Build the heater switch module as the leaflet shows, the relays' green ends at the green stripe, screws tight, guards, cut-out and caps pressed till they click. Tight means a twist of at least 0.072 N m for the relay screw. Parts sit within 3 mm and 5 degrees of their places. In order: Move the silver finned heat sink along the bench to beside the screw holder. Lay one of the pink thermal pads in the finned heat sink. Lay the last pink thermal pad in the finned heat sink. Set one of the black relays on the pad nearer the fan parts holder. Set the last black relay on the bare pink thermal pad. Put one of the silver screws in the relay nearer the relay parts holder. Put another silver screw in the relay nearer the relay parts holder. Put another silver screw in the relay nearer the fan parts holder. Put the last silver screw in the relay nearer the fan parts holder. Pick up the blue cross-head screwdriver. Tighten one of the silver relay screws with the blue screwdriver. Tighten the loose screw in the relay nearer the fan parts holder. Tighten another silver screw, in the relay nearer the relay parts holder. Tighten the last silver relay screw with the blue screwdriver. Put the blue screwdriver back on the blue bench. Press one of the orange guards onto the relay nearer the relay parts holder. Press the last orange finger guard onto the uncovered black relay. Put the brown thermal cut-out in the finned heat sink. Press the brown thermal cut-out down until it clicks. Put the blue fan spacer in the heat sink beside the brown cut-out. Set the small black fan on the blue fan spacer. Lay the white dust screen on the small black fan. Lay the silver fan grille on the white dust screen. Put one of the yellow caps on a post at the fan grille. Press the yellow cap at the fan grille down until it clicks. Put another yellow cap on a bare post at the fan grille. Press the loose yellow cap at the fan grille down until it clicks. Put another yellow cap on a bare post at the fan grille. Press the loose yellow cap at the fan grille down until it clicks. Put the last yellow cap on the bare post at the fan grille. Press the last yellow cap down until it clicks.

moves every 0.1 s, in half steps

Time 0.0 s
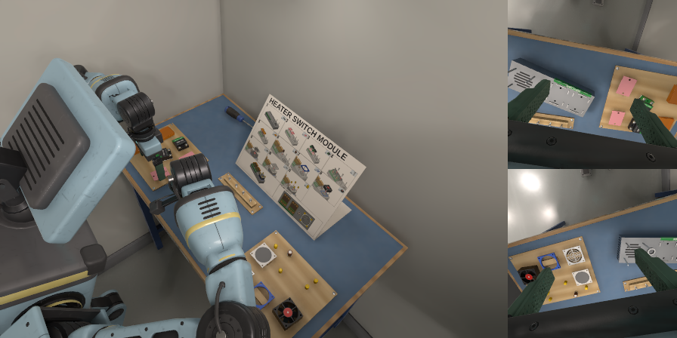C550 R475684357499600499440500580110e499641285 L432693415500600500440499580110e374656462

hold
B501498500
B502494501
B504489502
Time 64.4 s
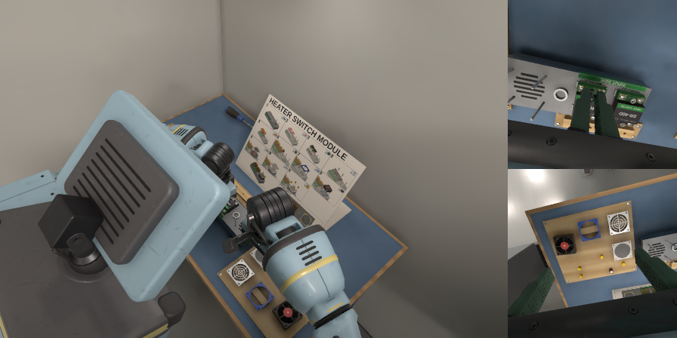C550 R514684336500600499435500576110e543641266 L482723402499600501436499577008e414678434

L500510500
L500510500
L500508500
L500504500
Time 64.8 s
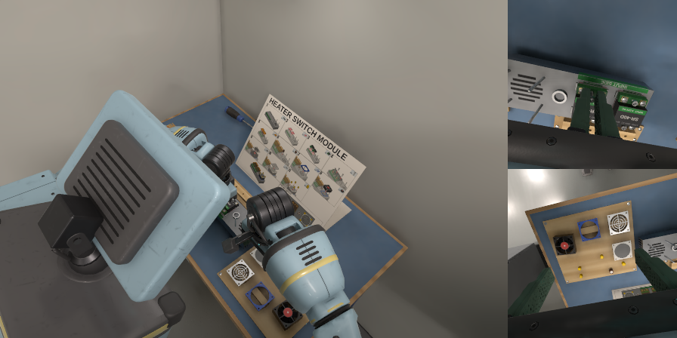C550 R514684336500600499435500576110e543641266 L482725402498600501436498577008e414679434

hold
hold
L500506500
L500510500
L500512500
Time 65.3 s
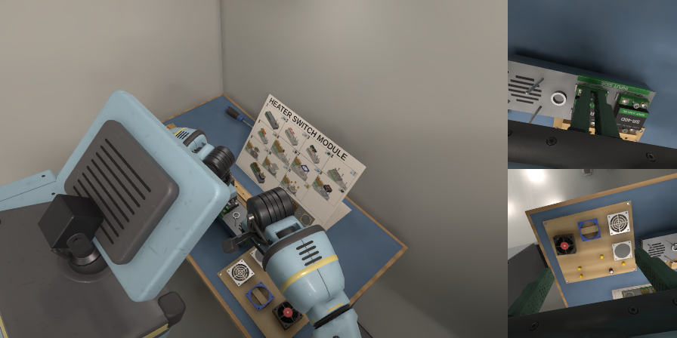C550 R514684336500600499435500576110e543641266 L482726402498600501436498577008e414680434

L500510500
hold
L500502500500500500510
L500500500500500500508
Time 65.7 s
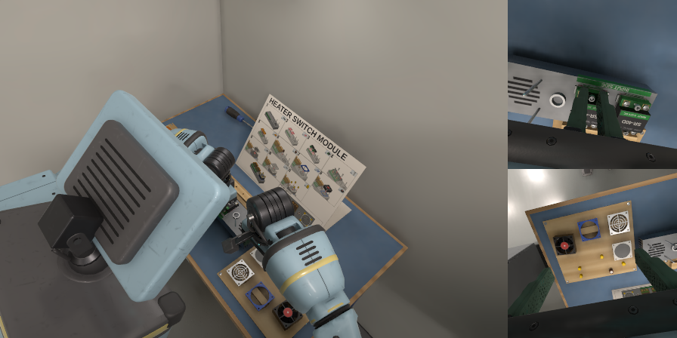C550 R514684336500600499435500576110e543641266 L482728402498600501436498577018e414681434

hold
hold
L500498500
L500484500
L496466497
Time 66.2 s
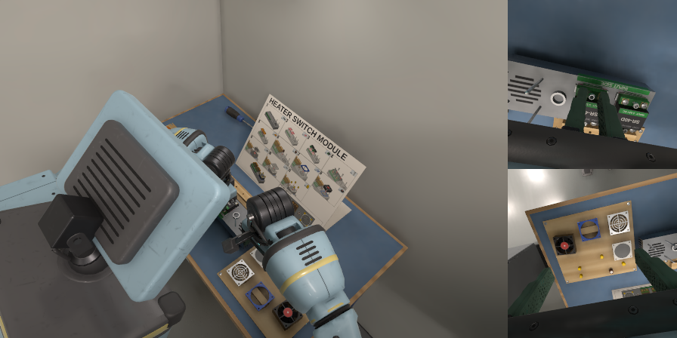C550 R514684336499600499435500576110e543641266 L482725402498600501436498577016e414680434

L481448486499500498500
L467438477
L465448478499500498500
L474466482
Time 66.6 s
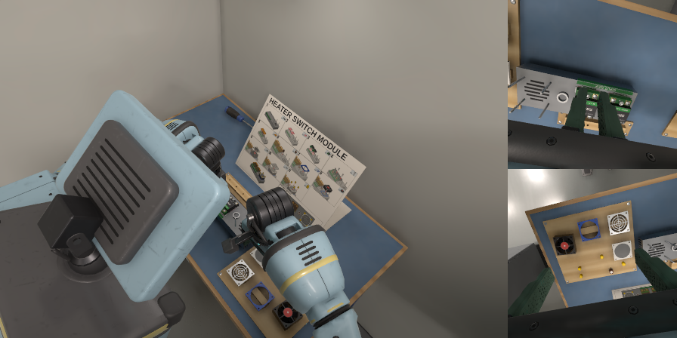C550 R514684336500600499435500576110e543641266 L477715398500600500436500577016e412676436

L486486492
hold
hold
hold
B500501500
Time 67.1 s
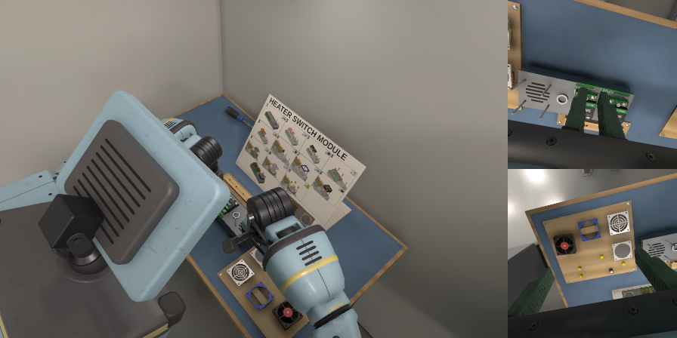C550 R514684336499600499435500576110e543641266 L475713397500600500436500577016e411675436

B502503499
B506508497
B510514494
B514519491
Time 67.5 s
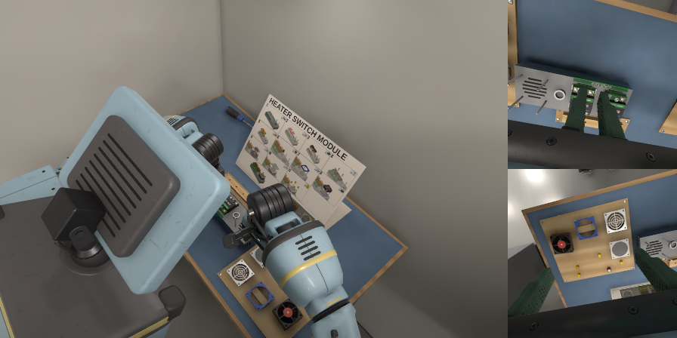C550 R514684340499600500436500577110e542641269 L476713401500600500437500578016e412675440

B517524490
B520528488
B522531486
B524533485
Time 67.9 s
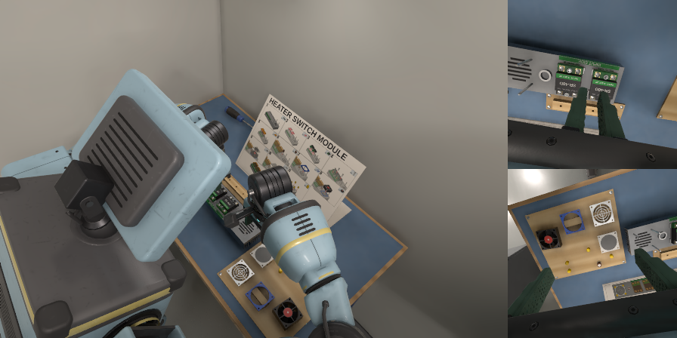C550 R515684351500600499439500579110e540641278 L479713414500600500440500580016e416675454

B525535485
B526536485
B526535485
B525533486
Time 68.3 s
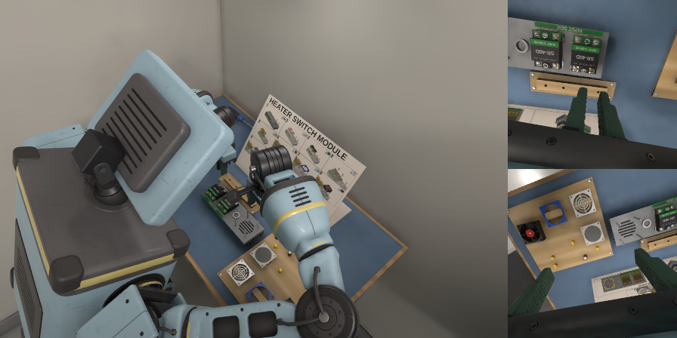C550 R516684366500600499443500582110e538641292 L483713431500600500444500583016e422675473

B522531487
B520528488
B517524489
B514519491
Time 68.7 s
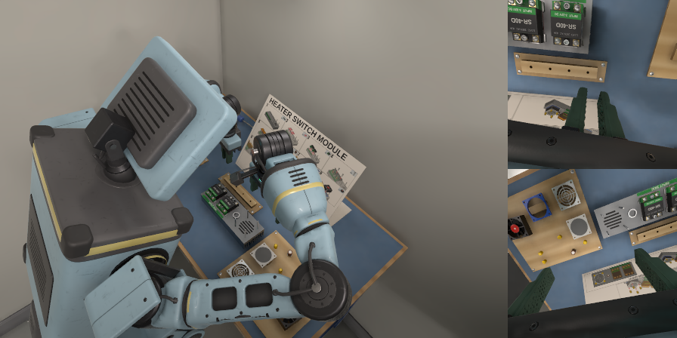C550 R517684377499600499446500584110e536641302 L486713443500600500447500585016e427675488

B510514494
B506509496
hold
hold
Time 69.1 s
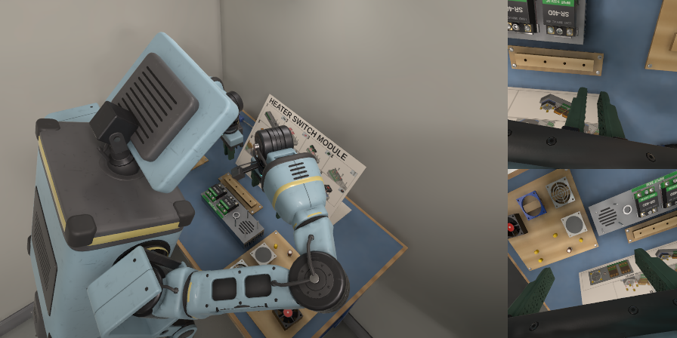C550 R517684380499600499447500585110e536641306 L487713446500600500448500585016e430675493

hold
hold
hold
hold
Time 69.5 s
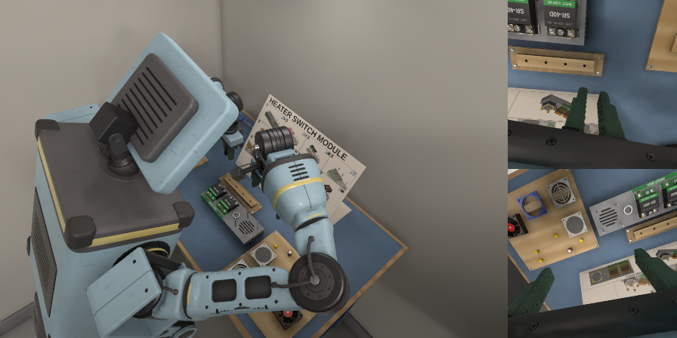C550 R517684379499600499447500585110e536641306 L487713445500600500448500585016e429675493

hold
L501500502500502500532
L501502515500508500500e489488506
L501506536500516500500e477480513
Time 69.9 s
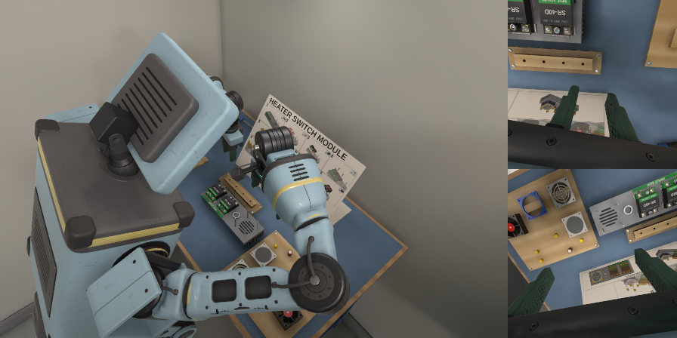C550 R517684379499600499447500585110e536641306 L488713448500600500451500587044e429674493

L505510568500530500500e466488517
L509514595500544500500e458500519
L510516613500552500500
L508518619500556500500
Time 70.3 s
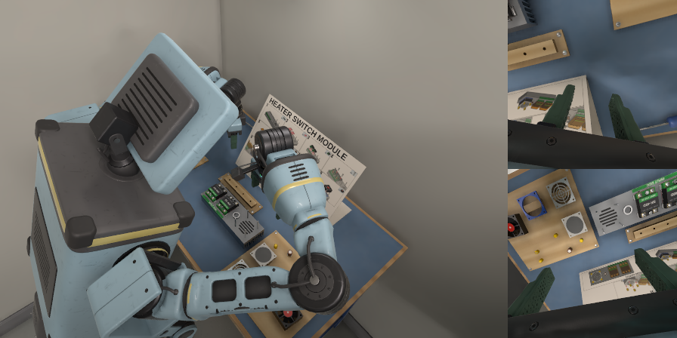C550 R517684379499600499447500585110e536641306 L489716469499600500483500598048e420673497

L510516622502556499500
L512516621502558499500
L511518620502558499500
L509518620502556499500e498496501
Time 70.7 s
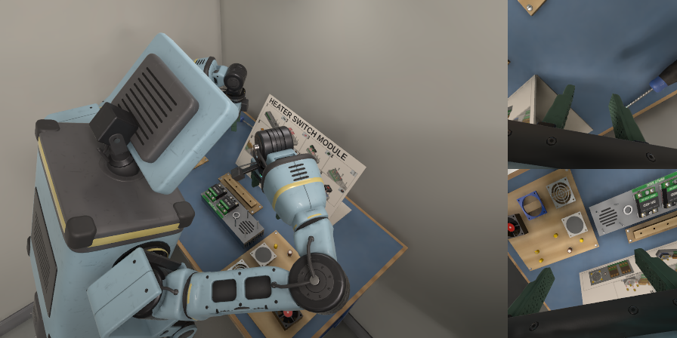C550 R517684379499600499447500585110e536641306 L491720495499600499525501597048e415675498

L510516622502558499500
L512516621502558499500
L511526611503552501500
L510532593502546499500
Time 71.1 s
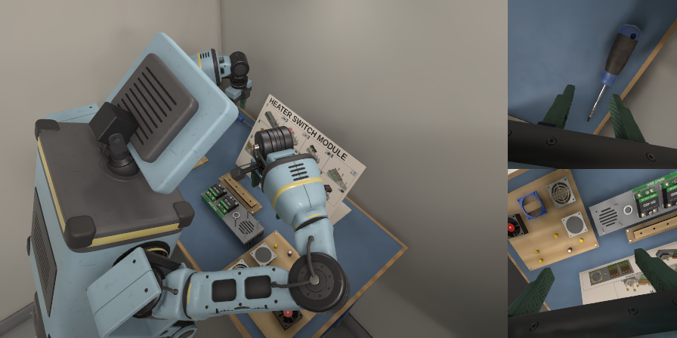C550 R517684379499600499447500585110e536641306 L493725520499600500561501579048e420674497

L507536555502528499500
L504534520
L503520501
hold
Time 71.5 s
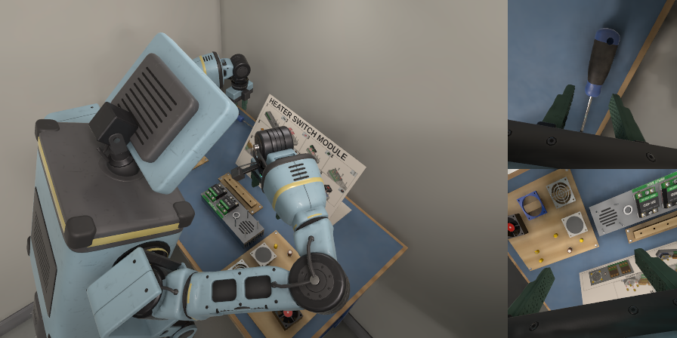C550 R517684379499600499447500585110e536641306 L493730525499600500567500574048e423677496

L502500499
hold
L502500499500502500500
hold
L500506500
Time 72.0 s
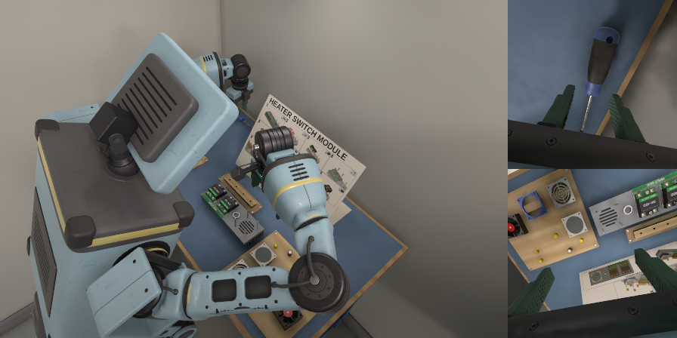C550 R517684379499600499447500585110e536641306 L494730525499600500568500573048e423677496

L501516502
L502530504
L502542504
L499544503
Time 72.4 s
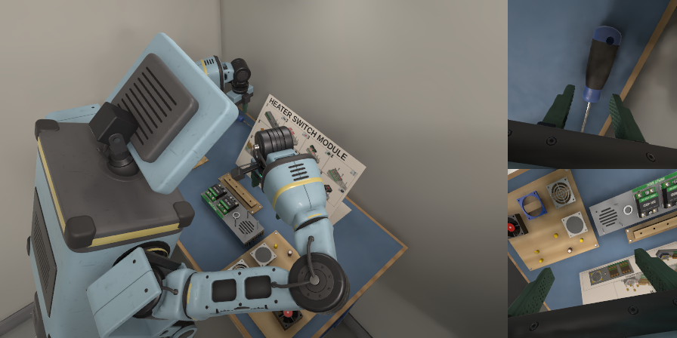C550 R517684379499600499447500585110e536641306 L494736526499600500568500573048e424680495

L500536500
L500522500
L500508500
hold
